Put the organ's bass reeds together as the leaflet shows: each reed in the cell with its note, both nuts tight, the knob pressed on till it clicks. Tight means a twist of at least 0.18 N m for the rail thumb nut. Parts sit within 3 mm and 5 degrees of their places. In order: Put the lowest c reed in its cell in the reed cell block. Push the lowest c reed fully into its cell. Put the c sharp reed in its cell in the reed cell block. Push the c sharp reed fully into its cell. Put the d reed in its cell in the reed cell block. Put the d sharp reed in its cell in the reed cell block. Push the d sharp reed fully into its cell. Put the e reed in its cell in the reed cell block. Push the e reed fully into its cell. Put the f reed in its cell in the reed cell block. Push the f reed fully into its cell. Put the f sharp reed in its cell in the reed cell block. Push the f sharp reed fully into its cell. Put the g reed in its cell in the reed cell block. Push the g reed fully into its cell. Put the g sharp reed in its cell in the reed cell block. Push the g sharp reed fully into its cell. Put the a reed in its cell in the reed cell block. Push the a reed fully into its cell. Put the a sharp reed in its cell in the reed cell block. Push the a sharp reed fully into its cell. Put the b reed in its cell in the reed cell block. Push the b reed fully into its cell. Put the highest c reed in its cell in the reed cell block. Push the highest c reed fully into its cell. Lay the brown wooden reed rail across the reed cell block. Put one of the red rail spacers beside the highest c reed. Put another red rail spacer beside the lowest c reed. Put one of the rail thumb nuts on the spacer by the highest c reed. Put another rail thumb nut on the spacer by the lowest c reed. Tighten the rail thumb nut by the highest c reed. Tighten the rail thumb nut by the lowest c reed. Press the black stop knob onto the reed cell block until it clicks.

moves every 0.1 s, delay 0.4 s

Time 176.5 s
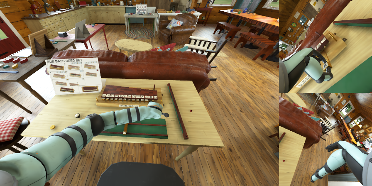C546 R621536332500600500552500585080t513490603i518589604m503590605e631522247 L522648347498600507502507400007t514477592i516453591m506462553e452600296

L500498507
L499498506
hold
hold
hold
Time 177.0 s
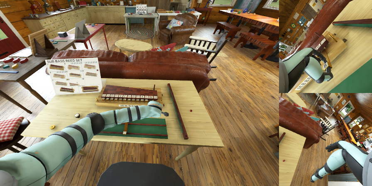C546 R621536332500600500552500585080t513490603i518589604m503590605e631522247 L523649349497600508500508400007t514477592i517453591m506462553e453598297

L500498505
L500498510e505492505
L500498512501500499500e505491506
L499498512t499497498i500506496
L499498507t500499500i500502499
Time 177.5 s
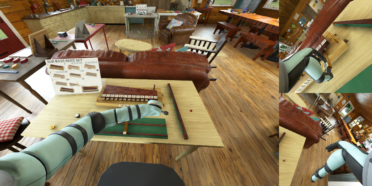C546 R621536332500600500552500585080t513490603i518589604m503590605e631522247 L523649351497600508500508400007t515477592i517453591m506462553e453598297

L499497502501500500500t500501500i500499500
L499496500504501500500t500502500
L499496499508501499500t500502499i500498500
L499496499511501499500t500502499i500497500
L499497499513501499500t500505499i500492500m500500501
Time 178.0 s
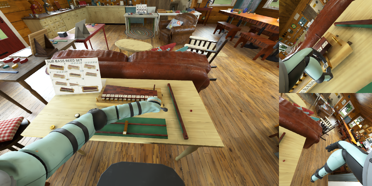C546 R621536332500600500552500585080t513490603i518589604m503590605e631522247 L523649357498600509500509400007t514478593i516453591m506462553e455594299

L499497499513501499500t499509500i499487500m500501505
L499496499513502499500t498509499i497486500
L499496499513502499500t499504499m500500505
L499497500513501499500t500500499m500500505
L499498504511501499500e502499500
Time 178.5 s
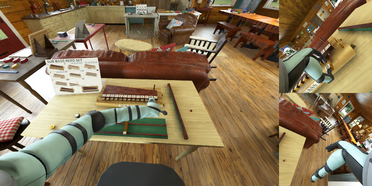C546 R621536332500600500552500585080t513490603i518589604m503590605e631522247 L523647357499597524499524403013t514481592i517448592m506462553e453596298

L500497510508501499500m500500503
L500497517505500499500
L500498521
L500498522
L500498520
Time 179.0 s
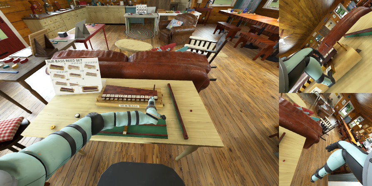C546 R621536332500600500552500585080t513490603i518589604m503590605e631522247 L523646360502588547497547412026t514488591i514435591m506463561e452599297

L499498515
L499498508
L499497503
hold
Lt500498499
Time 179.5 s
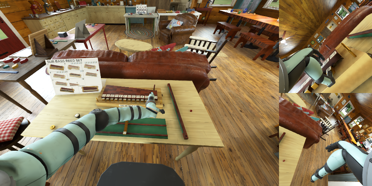C546 R621536332500600500552500585080t513490603i518589604m503590605e631522247 L524646371502587550497550413026t514487591i514435591m506463562e457595299

hold
L499498499
L498496488t499497499e492501501
L495493474t499499499i500503500
L488493463498500500500i500505500
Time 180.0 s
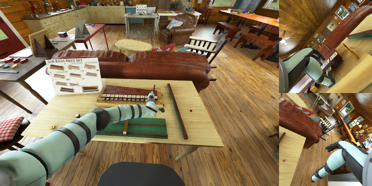C546 R621536332500600500552500585080t513490603i518589604m503590605e631522247 L524646373502587550497550413027t514489591i514435591m506463562e459594300

L479494457496499500500t500501500
L471497457495499500500i500501500e463516489
L466501460494498501500t500497500i500502499m500500499e462513488
L463503462493498501500t500499500i500502500m500500501e463513485
L462503464492498500500t501496500e463512482
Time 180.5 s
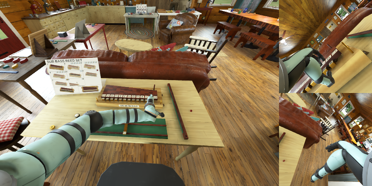C546 R621536332500600500552500585080t513490603i518589604m503590605e631522246 L520644360502588548497548412024t513487590i514438591m506463562e450597298

L463502464492498500500t501496500e464510480
L462503463493498501500e465509479
L462503463493498501500t501496500e466507478
L463503463493498501500t500499500i500503500m500500499e467504476
L464504463493498501500i500501500e468502475
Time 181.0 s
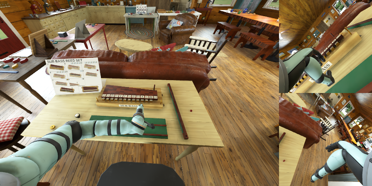C546 R621536332500600500552500585080t513490603i518589604m503590605e631522247 L504645341502592538499538408021t513485590i514441591m506463562e429605290

L467507464494498500500t500499500i500501500e470500475
L477509470496499500500i500499500e479501480
L487509479498499501500e489502487
L493507488e496503493
L497504494499500500500e498502496
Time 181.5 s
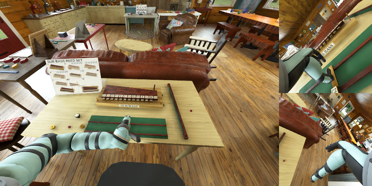C546 R621536332500600500552500585080t513490603i518589604m503590605e631522247 L483647319500597525502525403016t514481590i514442591m506463562e410608278

Le500500498
hold
hold
L499499498
hold
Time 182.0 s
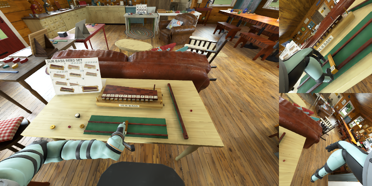C546 R621536332500600500552500585080t513490603i518589604m503590605e631522247 L478651311500598522503522402015t514480590i514442592m506463562e404608271

hold
L500507499500499500500
L500515498
L500517497500499500500
L500515498e504502501
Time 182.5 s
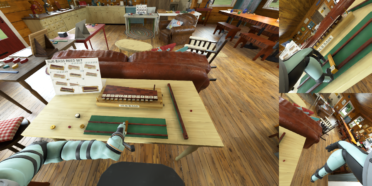C546 R621536332500600500552500585080t513490603i518589604m503590605e631522247 L478652311500598522503522402015t514480590i514442592m506463562e404608271

L499509499
hold
hold
Lt500497500i500503500
Lt501495500i501505500
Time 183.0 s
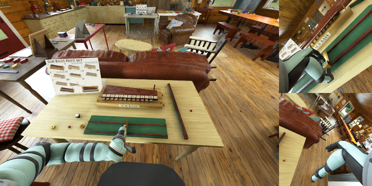C546 R621536332500600500552500585080t513490603i518589604m503590605e631522247 L478659311499598522504522403015t514480590i514442592m506463562e406610270

hold
Li501505500
Lt500498500i500499500
hold
Lt500498500
Lt500501499i500503499
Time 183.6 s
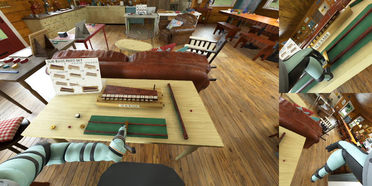C546 R621536332500600500552500585080t513490603i518589604m503590605e631522247 L478660310499598522504522402009t514476590i515445592m506463562e406610270

Lt500499498i500506498m500500499
Lt500497498i501508497m500500497
Li501506498
Lt501495498m500500497
Lt501494498m500500497
Li501505498
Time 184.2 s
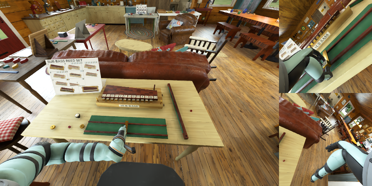C546 R621536332500600500552500585080t513490603i518589604m503590605e631522247 L478660310499598522504522402007t515474590i515447591m506463562e406610270

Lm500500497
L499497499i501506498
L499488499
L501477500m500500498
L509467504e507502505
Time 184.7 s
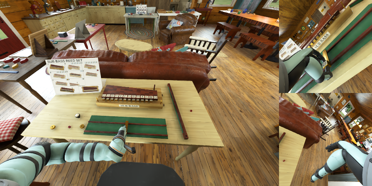C546 R621536332500600500552500585080t513490603i518589604m503590605e631522247 L478660310499598522504522402006t515474590i515449591m506463557e406610270

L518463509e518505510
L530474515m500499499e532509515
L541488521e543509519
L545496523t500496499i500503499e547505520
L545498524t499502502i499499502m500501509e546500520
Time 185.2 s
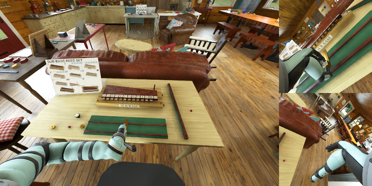C546 R621536332500600500552500585080t513490603i518589604m503590605e631522247 L480651311499598521504521402006t515474590i515449591m506463554e407610271

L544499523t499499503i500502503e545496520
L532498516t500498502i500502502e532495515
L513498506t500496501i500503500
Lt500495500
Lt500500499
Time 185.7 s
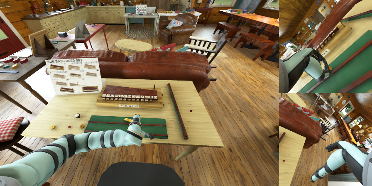C546 R621536332500600500552500585080t513490603i518589604m503590605e631522247 L501644323499598521504521402000t515468588i516455589m506463555e428613280

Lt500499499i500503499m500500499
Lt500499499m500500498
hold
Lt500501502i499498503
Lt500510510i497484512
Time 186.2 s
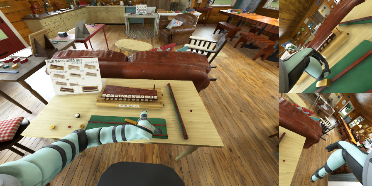C546 R621536332500600500552500585080t513490603i518589604m503590605e631522247 L510644327499598522504522402000t515466591i516456592m506463562e437612284

Lt499528515i496466514m499500501
Lt497536511i496459507m499500502
Lt498533503i499472500
Lt499519498i501487498
Li502495499
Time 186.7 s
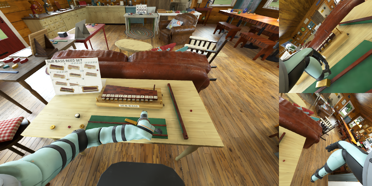C546 R621536332500600500552500585080t513490603i518589604m503590605e631522247 L510644327499598522504522402000t514469594i515453597m506463560e436612284

Lt500504499i501497500
hold
Lt500500501i500501501
L496499499499503500500t500489501i500511501
L492500499497507501500t500484501
